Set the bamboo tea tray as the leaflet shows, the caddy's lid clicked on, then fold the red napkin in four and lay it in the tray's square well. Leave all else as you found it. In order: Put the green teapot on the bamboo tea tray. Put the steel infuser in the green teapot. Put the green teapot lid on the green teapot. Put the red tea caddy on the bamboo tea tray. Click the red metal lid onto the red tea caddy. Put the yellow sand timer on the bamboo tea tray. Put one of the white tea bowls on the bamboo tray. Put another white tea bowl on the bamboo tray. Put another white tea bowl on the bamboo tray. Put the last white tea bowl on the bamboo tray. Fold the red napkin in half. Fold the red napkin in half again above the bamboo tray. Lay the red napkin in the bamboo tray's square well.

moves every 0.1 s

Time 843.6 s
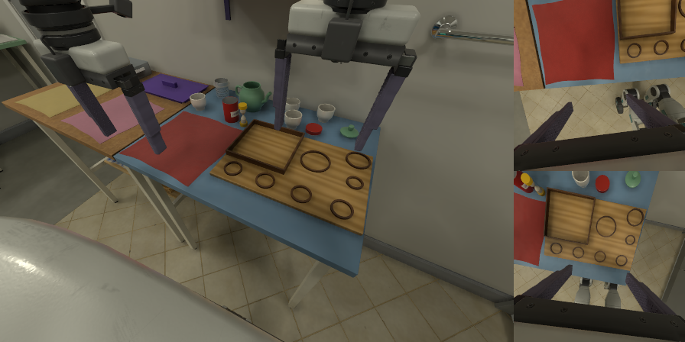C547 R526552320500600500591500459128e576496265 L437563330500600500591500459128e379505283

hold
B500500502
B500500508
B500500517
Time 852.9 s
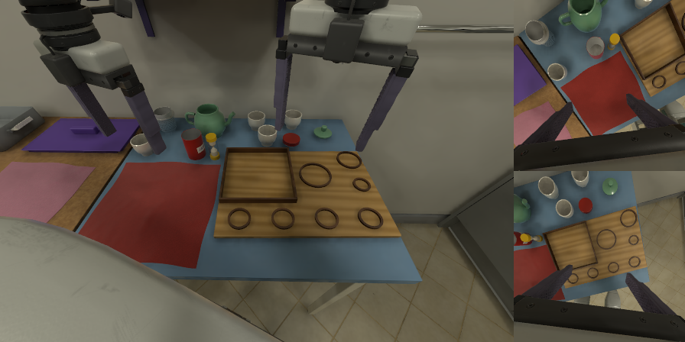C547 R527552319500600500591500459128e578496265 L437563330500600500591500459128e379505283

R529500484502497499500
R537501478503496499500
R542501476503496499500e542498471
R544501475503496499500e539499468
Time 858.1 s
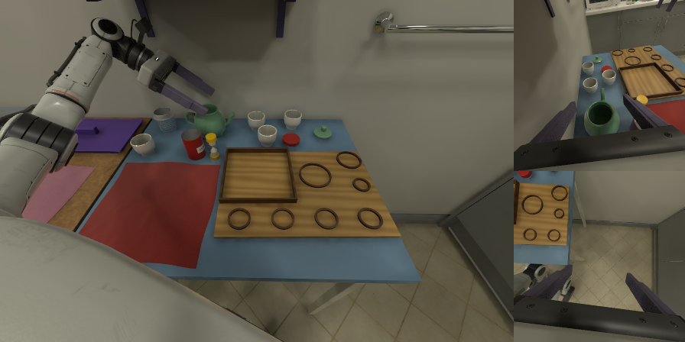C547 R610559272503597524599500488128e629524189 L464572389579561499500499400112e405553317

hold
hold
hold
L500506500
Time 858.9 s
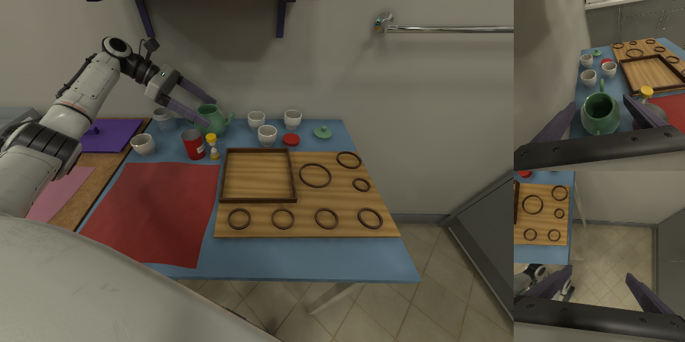C547 R610559272503597524599500488128e629524190 L464583389579562500501500400112e405557315

L500529500
L501522500
L501515500
L500508499
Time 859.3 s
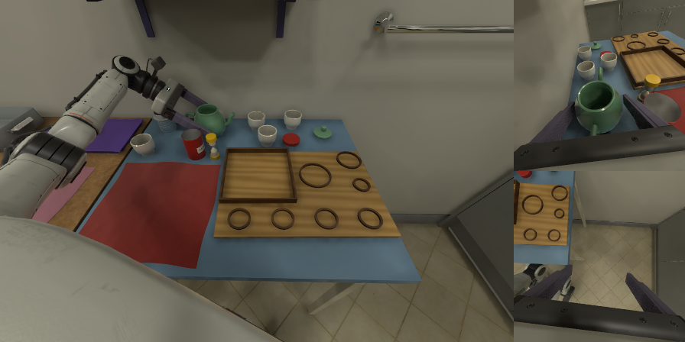C547 R610559272503597524599500488128e629524189 L465592388579562500501500400112e406561314

L499502500
hold
L500500500
L500500500500500500481
L500500500
hold
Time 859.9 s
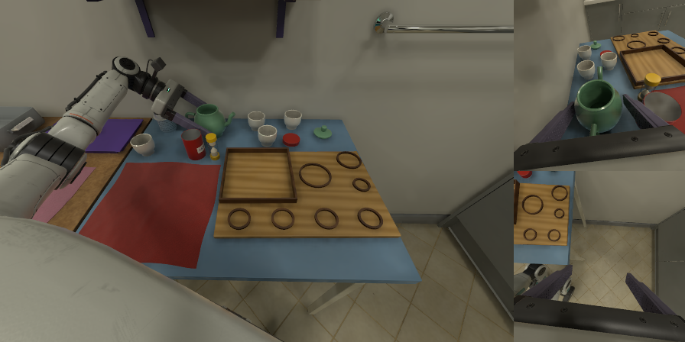C547 R610559272503597524599500488128e629524190 L465592389579562500501500400112e406561314

hold
hold
hold
L500499500
L500493500500499500500
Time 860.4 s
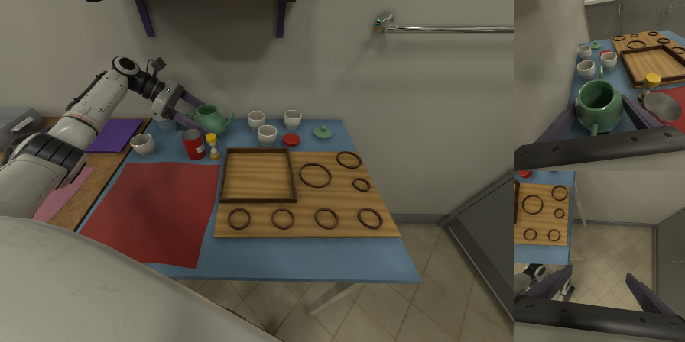C547 R610559272503597524599500488128e629524189 L465592389579562500501500400100e406561314

L502485499500497500490
R500500500 L510476495500492500500e480497488
L518471489500487499500e471499480
L525474482500484499500
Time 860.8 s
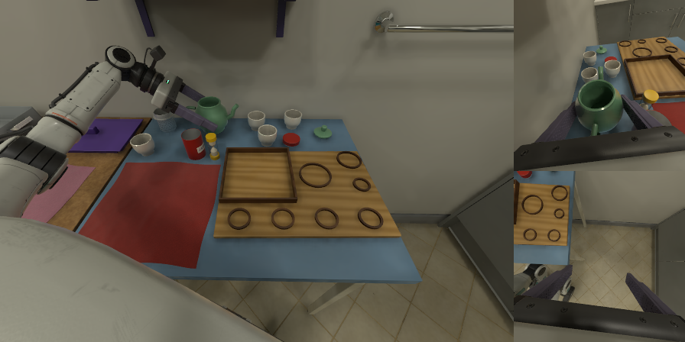C547 R610559272503597524599500488128e629524190 L469584386578562510513500401100e398561309

L530480480500482499500
L532485479500482499500
L531488480500483499500
L529492480499483499500
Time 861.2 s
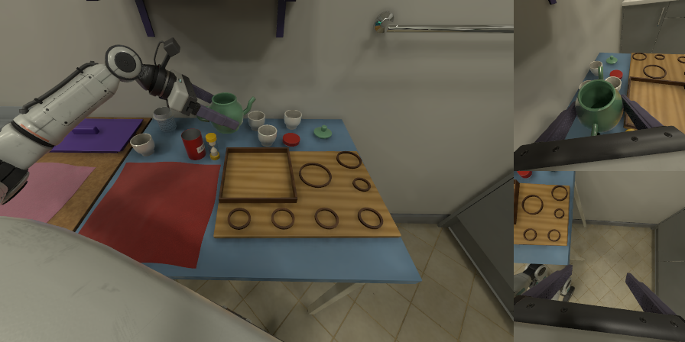C547 R610559272503597524599500488128e629524190 L484577377570562535544501410100e387558301

L528493481499482499500
L528495482500482500500
L528495482500482499500
L527497483499482499500
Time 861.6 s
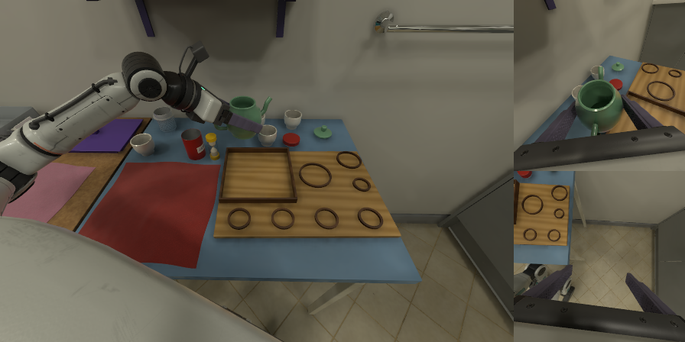C547 R610559272503597524599500488128e629523190 L495575369560562551565501424100e391560304

L526498484499482499500
L525498484500482499500
L525498484500482500500
L526499484500482500500
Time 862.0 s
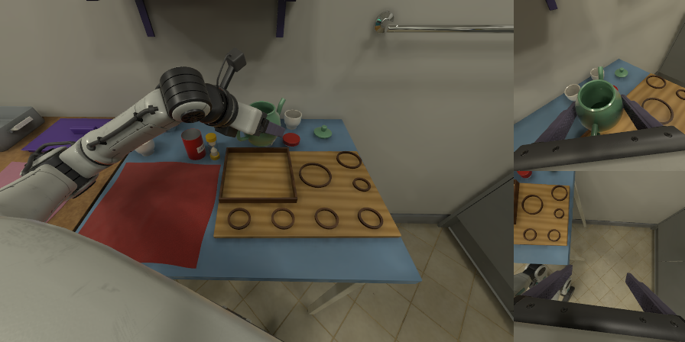C547 R610559272503597524599500488128e629523190 L506574362543562566584500445100e411569314

L526500483500482500500
L525501483500481500500
L525502483500482500500
L522502484500486499500e551495504
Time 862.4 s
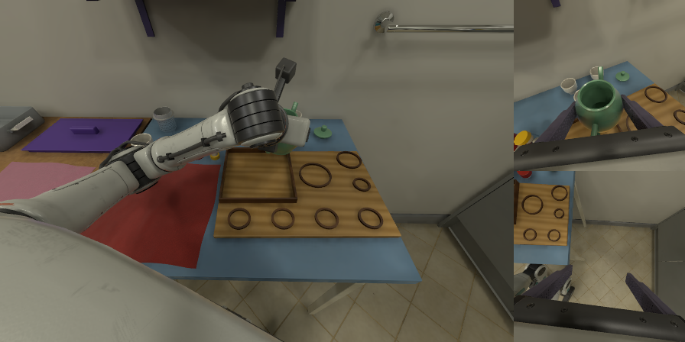C547 R610559272503597524599500488128e629523190 L518575354522562575596500472100e440572319

L520501486500490499500e530466515
L516502489500491500500e520441522
L516505489499489500500e526434517
L522508484499485500500e544435506
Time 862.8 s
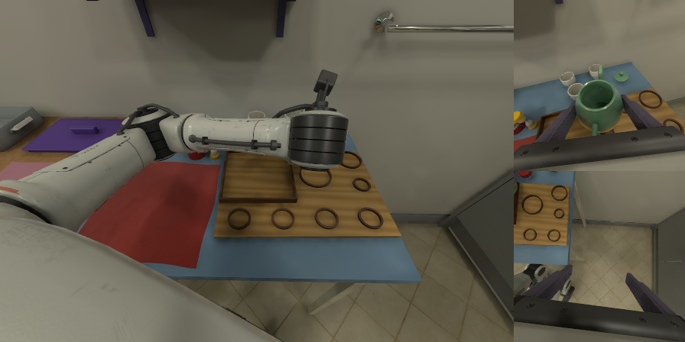C547 R610559272503597524599500488128e629523190 L526577349509562578599500488100e453552326

L527510481500483500500e559443493
Re499497498 L527513481500483499500e558464484
L522515484499486499500e546483482
L513515491500492499500e528490486
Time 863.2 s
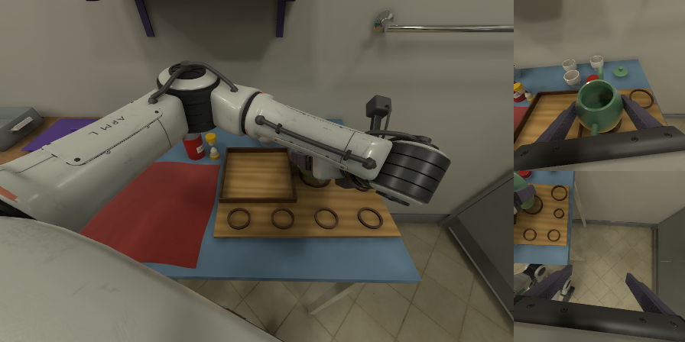C547 R610559272503597524599500488128e628523189 L537583341488562578599501514100e477535321

L505513497500497499500e511494494
L501506499
L500500499
hold
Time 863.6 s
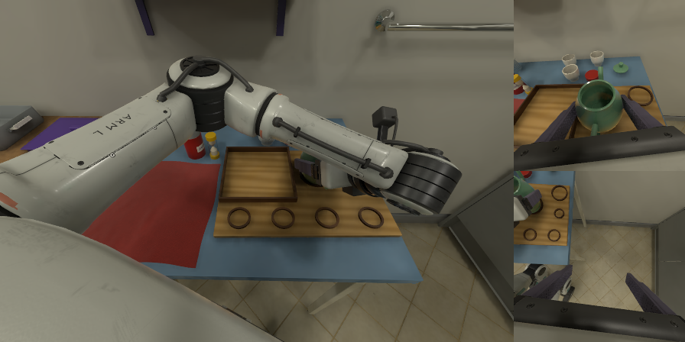C547 R610558272503597524599500488128e628522189 L539586340487562577599500517100e480532319

hold
L500500502e500497500
L500500503e502495499
L499502503e501492499
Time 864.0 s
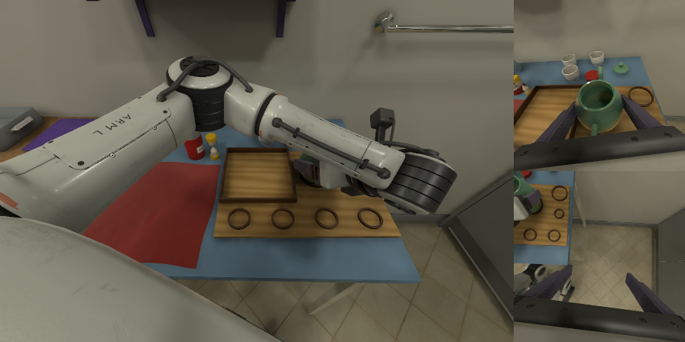C547 R610559272503597524599500488128e628523189 L539587341487562577599500517100e480532319

L500503501e501493499
L500503500e503494498
L500503499e503494498
hold
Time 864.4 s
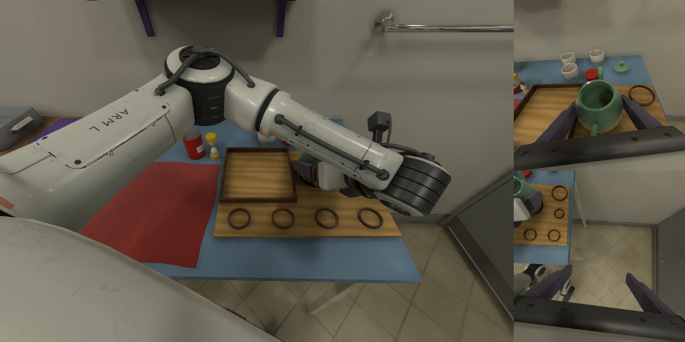C547 R610559272503597524599500488128e628522189 L539589341487562577599500517100e481529319

hold
L500500500500500500516
hold
hold
hold
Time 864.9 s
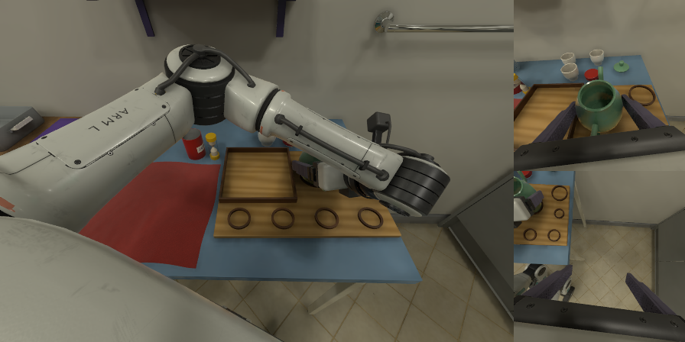C547 R610559272503597524599500488128e628523189 L539589341487562578599500517115e481529319

L500500500
hold
L500499499
L501491495e503488497
L502480491e505476494
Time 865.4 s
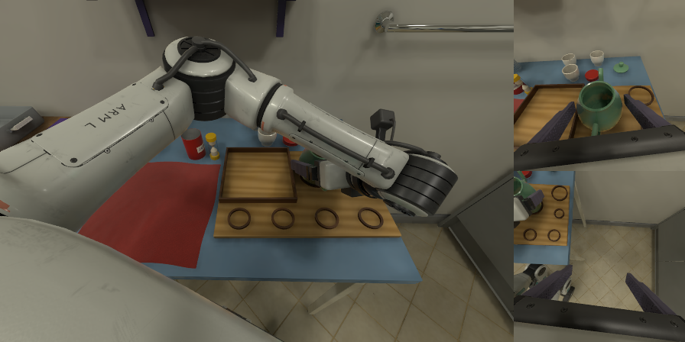C547 R610559272503597524599500488128e628523189 L539586340487562578599500517116e481527318

L501467486e505462490
L496461484e499458490
L480466495500501500500e480467501
L462477509499502500500
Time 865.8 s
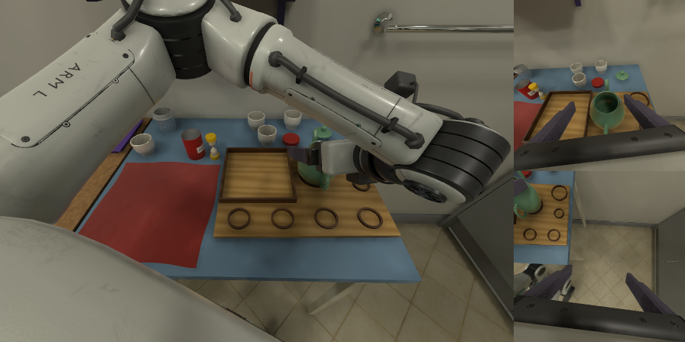C547 R610559272503597524599500488128e628523189 L530570337489562578599499515116e473509318

L453488519498502500500
L452496522499503500500
L453501523499503501500e444496512
L453502524499503501500e441496507
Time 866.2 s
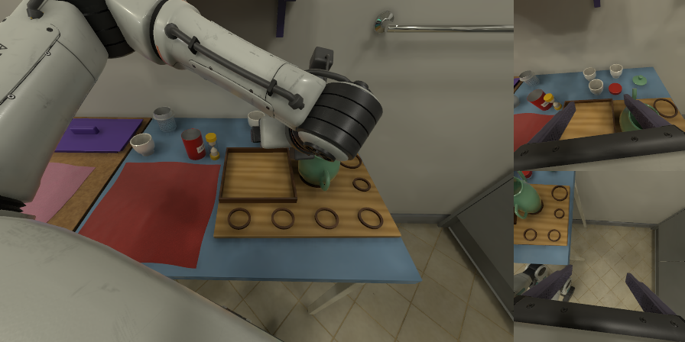C547 R610559272503597524599500488128e628523189 L509569347493563577600500509116e447507324

L454503525499504500500
L454504525498504500500
L454506525498505500500
L455506525498505500500e433511486
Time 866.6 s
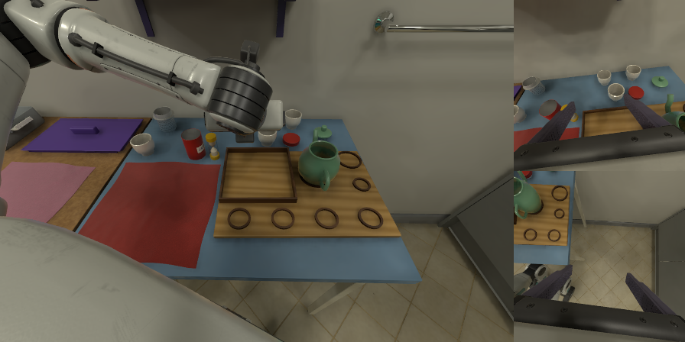C547 R610559272503597524599500488128e628523189 L491571357499565576600499502116e424511323

L454505526498505501500e435512479
L455504526498506501500e437518474
L455505526498506500500e441523469
L455505526498507500500e449524465
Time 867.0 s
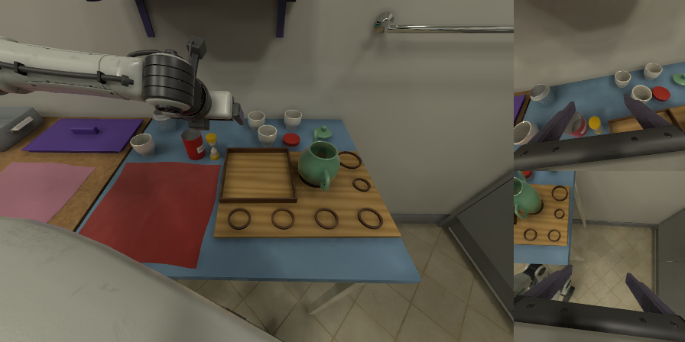C547 R610559272503597524599500488128e629523189 L471574369506568573600500492116e396519311

L456505526498507500500e456525464
L456504527498507500500e464523465
L456504527498507501500
L456503527498507501500
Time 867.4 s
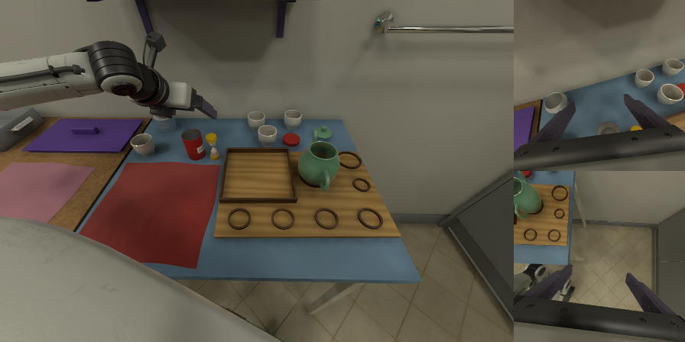C547 R610559272503597524599500488128e628523189 L449576383515571569598500479116e377531293

L456503527498508501500
L456503527499508501500
L457503526499507501500
L459503524499506501500
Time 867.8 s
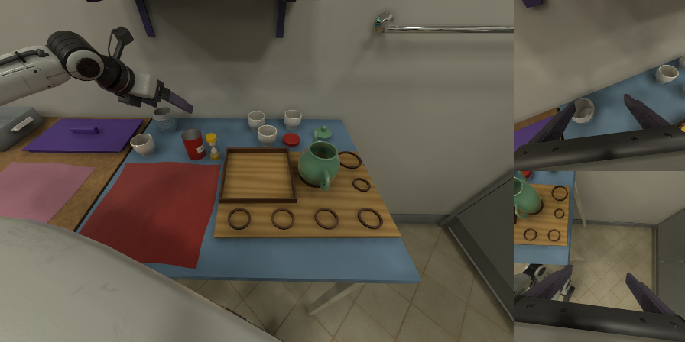C547 R610559272503597524599500488128e628523189 L430577394522573565595499469116e374535287

L467503519499505501500
L477503513
L489502507500501501500
hold
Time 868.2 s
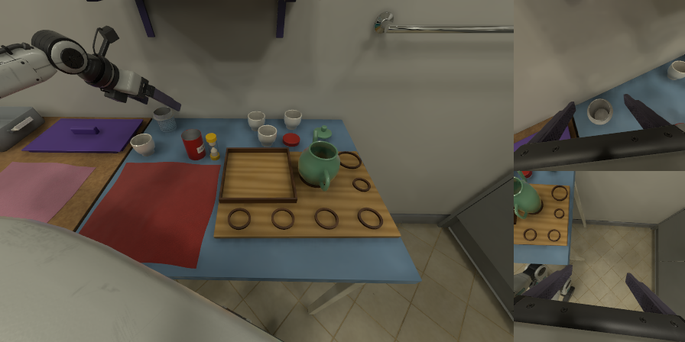C547 R610559272503597524599500488128e628523189 L423578398524573564594500466116e374535287

hold
L500500500
L500501500500500500461
L500507500
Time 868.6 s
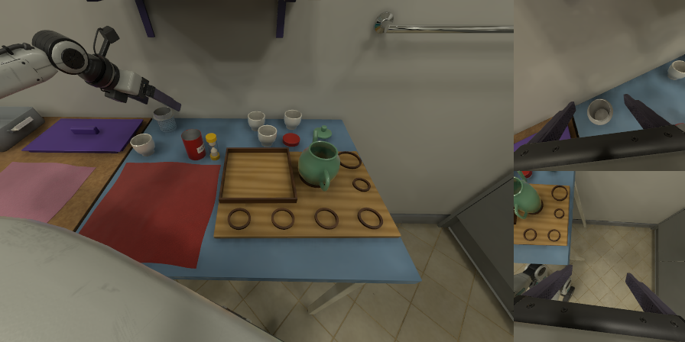C547 R610559272503597524599500488128e628523189 L423578398524573564594500466116e374535287

L500513500
L500515500
L500512500
L500507499
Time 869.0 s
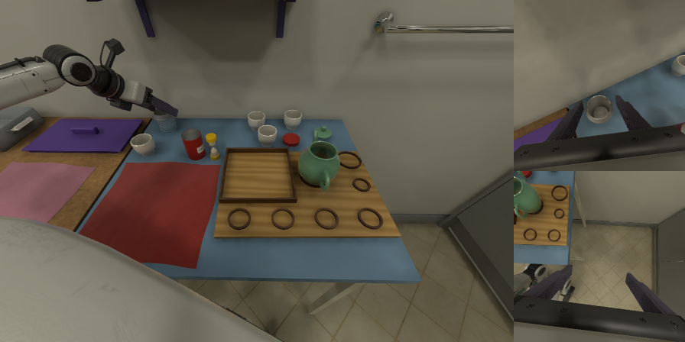C547 R610559272503597524599500488128e628523189 L423584398523573564594500466077e374535287

hold
L500500500
hold
L500500500500500500469
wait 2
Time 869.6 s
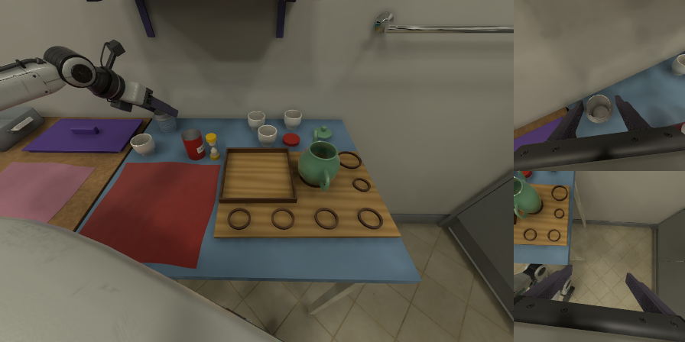C547 R610559272503597524599500488128e628523189 L423584398524573564594500466066e374535287

hold
L500499500
L501495500
L505489499500501500500
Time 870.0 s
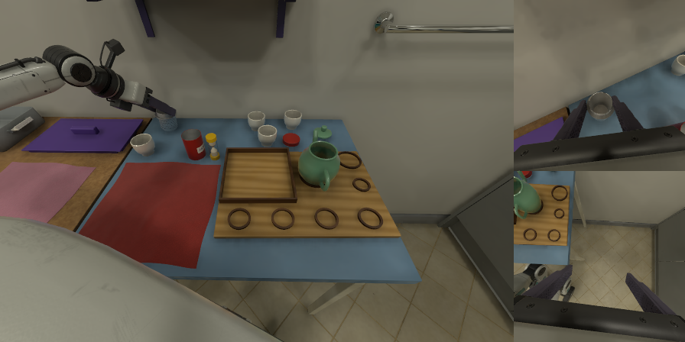C547 R610559272503597524599500488128e628523189 L424584397523573564594500466060e374535287

L517487493500503500500
L530489487500504500500
L540491483500505500500
L545492480500506500500
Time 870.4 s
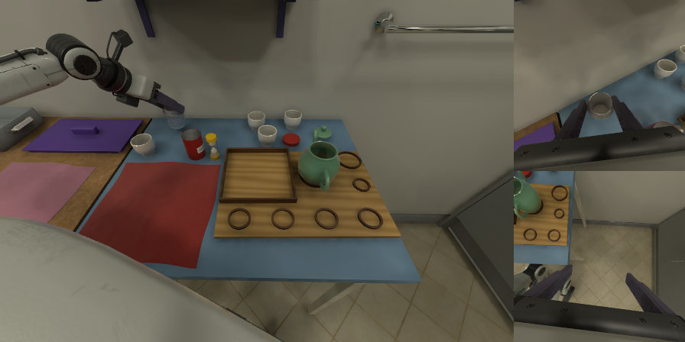C547 R610559272503597524599500488128e628523189 L436579392527573563592500461060e375534289

L547491479500507500500
L547491479500508500500
Re499500500 L546491478500509500500e508489512
L546490478499509499500
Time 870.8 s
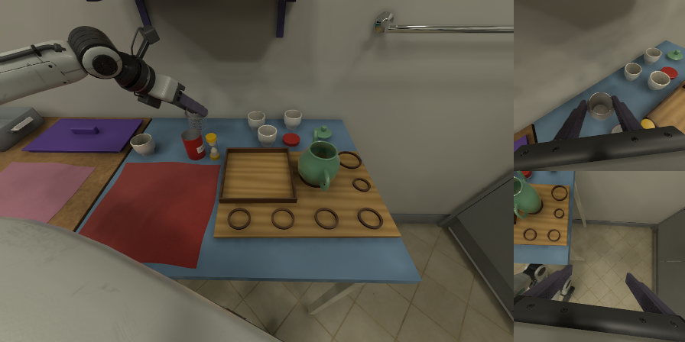C547 R610559272503597524599500488128e628522189 L457575383534573559587501450060e378531293

L546488479500509499500
L546490478500510500500
L546488478500510500500
L546487478500510500500
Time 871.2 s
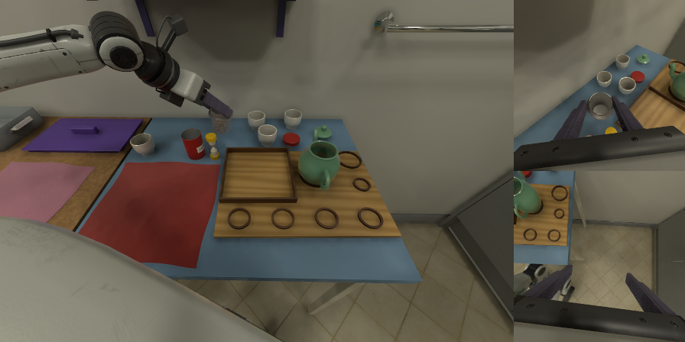C547 R610559272503597524599500488128e628522189 L477569373542573554579500438060e383525300

L546488477500510500500e519482517
L545487477500510499500e521481516
L544486477500510499500e522482515
L544486477500510499500
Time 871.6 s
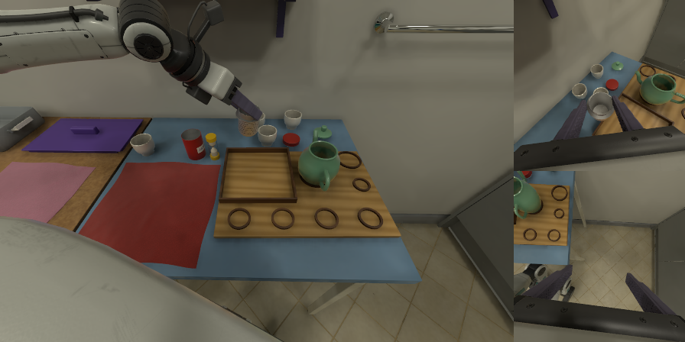C547 R610559272503597524599500488128e628522189 L497564363550573547569500427060e393517308

L545486477500510500500
L544486477500510500500
L544486476500510499500e529483512
L544486475500510499500
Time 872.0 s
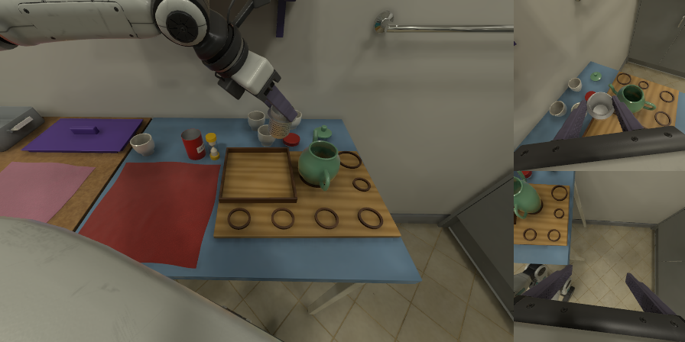C547 R610559272503597524599500488128e628522189 L518557352556573539557500418060e405509314

L543488475500509500500
L542490475500508500500
L538496476500507499500e531489507
L532502480500506499500e526492505
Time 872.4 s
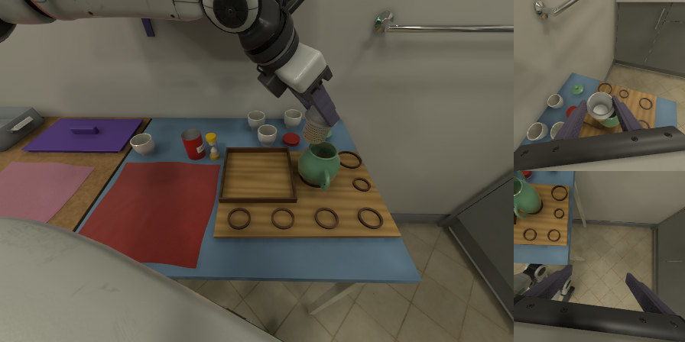C547 R610559272503597524599500488128e628522189 L538554340561573531545500411060e423503319

L519507488500504499500
L507511496500502500500
L501508499
hold
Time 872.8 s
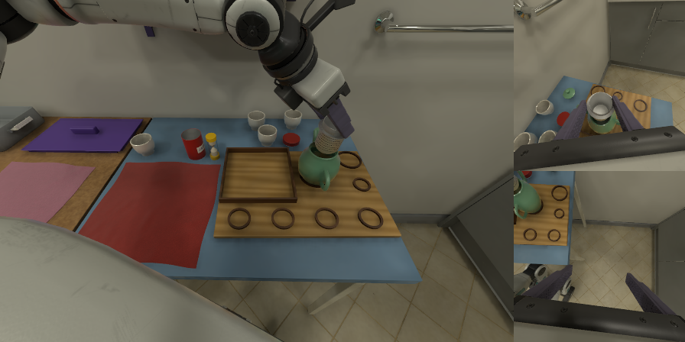C547 R610559272503597524599500488128e628522189 L541557338562573529542500409060e425504320

hold
hold
hold
L498501500
L496503501
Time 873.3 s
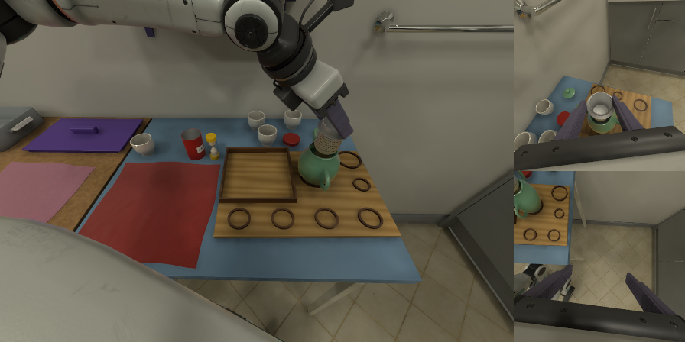C547 R610559272503597524599500488128e628522189 L541557338562573529542500409060e424504320

L496505501
L498506500
L500510499
L500515500
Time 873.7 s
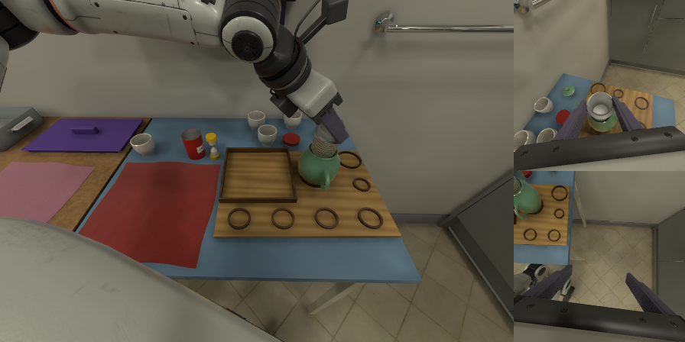C547 R610559272503597524599500488128e628522189 L540561338562573529542500409060e423505320

L500518500
L500519500
L500518500
L500516500e501504502
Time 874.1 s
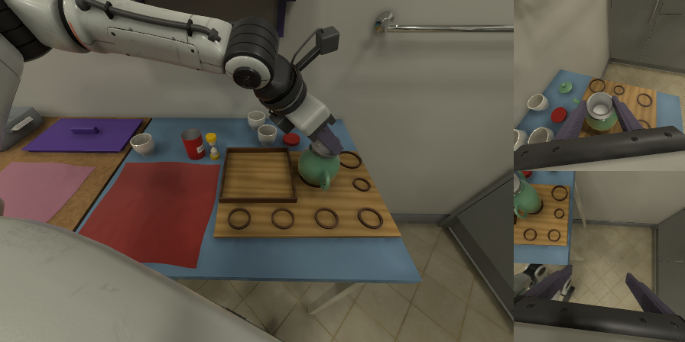C547 R610559272503597524599500488128e628522189 L540570338562573529542500409060e424509322

L500512500
L500508499
L500505499
hold
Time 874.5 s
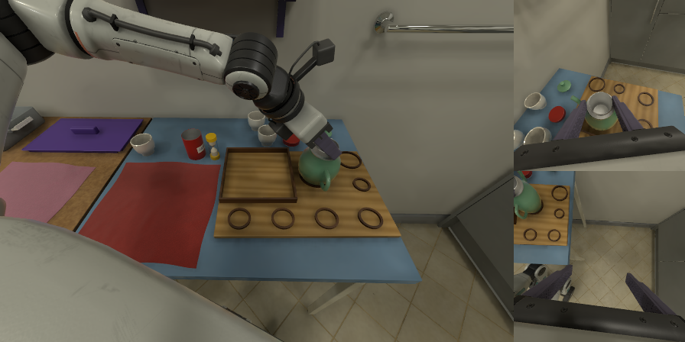C547 R610559272503597524599500488128e628522189 L540572338563572529542500409060e424510322

hold
L500496500
L500487500
L501476499
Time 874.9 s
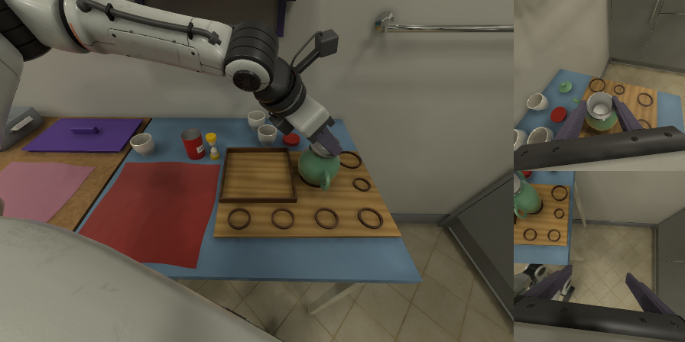C547 R610559272503597524599500488128e628522189 L540566338562573529542500409060e424508321

L500471499
L500474500e498488495
L500481501e498491496
L500490500e499496498
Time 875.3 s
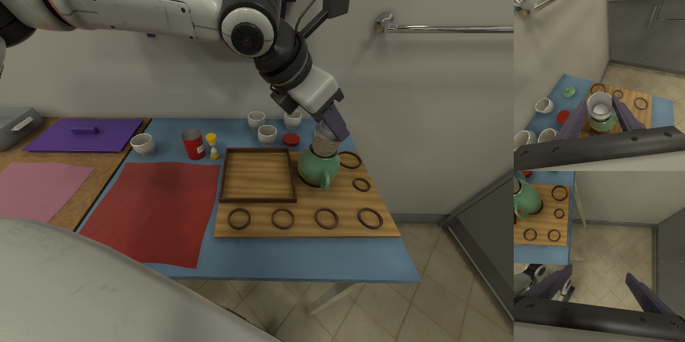C547 R610559272503597524599500488128e628522189 L540558338562573529542500409060e423504320

Le499499499
hold
hold
L500502502
L500504503
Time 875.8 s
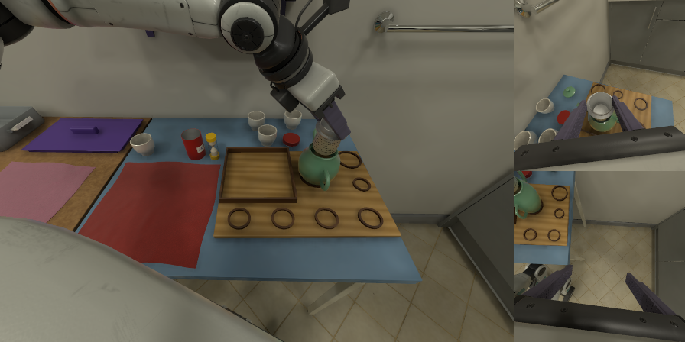C547 R610559272503597524599500488128e628522189 L540558338562573529542500409060e423504320

L500506502
L500507500
L500510500499500500500
L500513500
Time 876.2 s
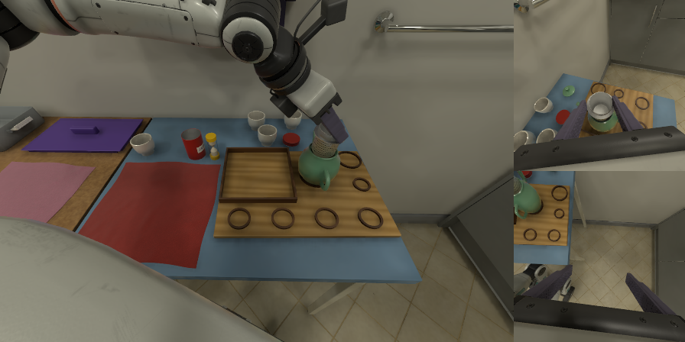C547 R610559272503597524599500488128e628522189 L540561338562573528542500409060e423506321

L500516500499500500500
L500517500499500500500
L500517500499500500500
L500516500499500500500e501504502
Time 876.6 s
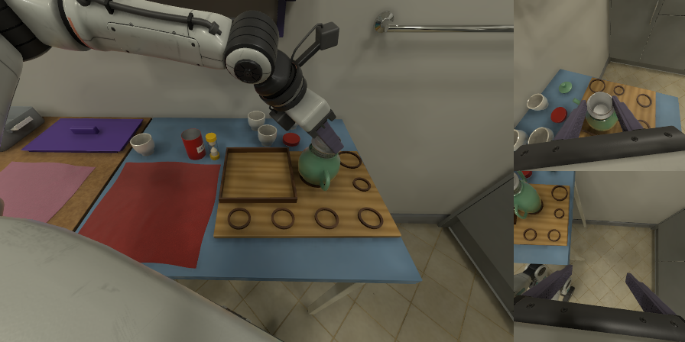C547 R610559272503597524599500488128e628522189 L540569339562574527542498409060e424509322

L500512500
L500507499
L500504499
hold
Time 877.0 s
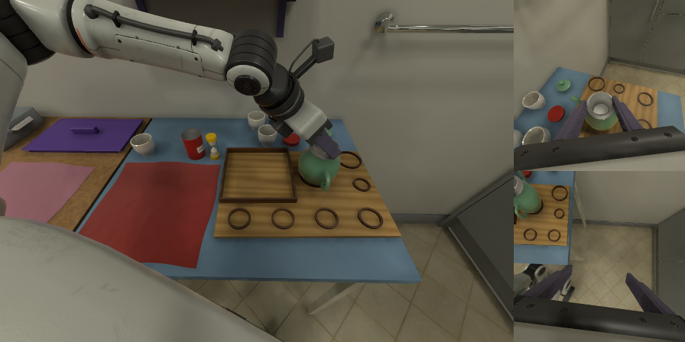C547 R610559272503597524599500488128e628522189 L540572339562574527542497409060e424510322

hold
L500500500500500500500
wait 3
L501500500500500500510
L501500500500500500508
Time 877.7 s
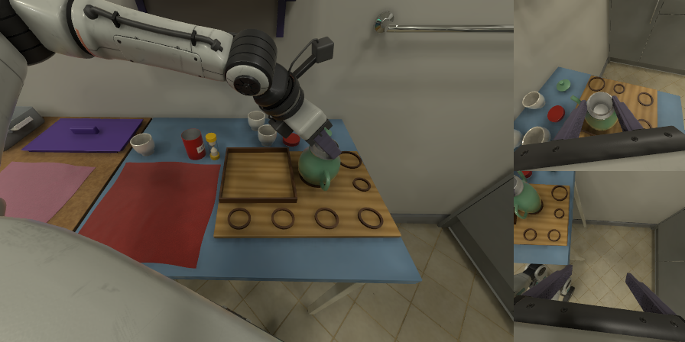C547 R610559272503597524599500488128e628522189 L540572339562573527542497409063e424510322

hold
hold
L500498500
L500494500500500501500
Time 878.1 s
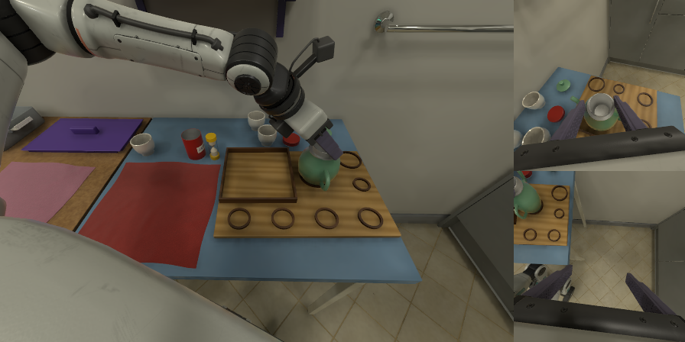C547 R610559272503597524599500488128e628522189 L540572338562574527542497409068e424510322

L507494504
L521502511499498501500
L532510518499496502500
L535515523499495503500e544503506
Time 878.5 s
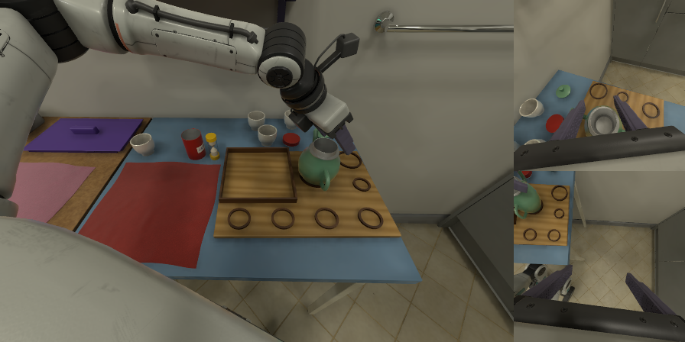C547 R610559272503597524599500488128e628522189 L551573344559576528546497411068e434510324

L534518526499494503500e545506504
L531520529499493503500e544509502
L526520533499491504500
L520519538498490504500
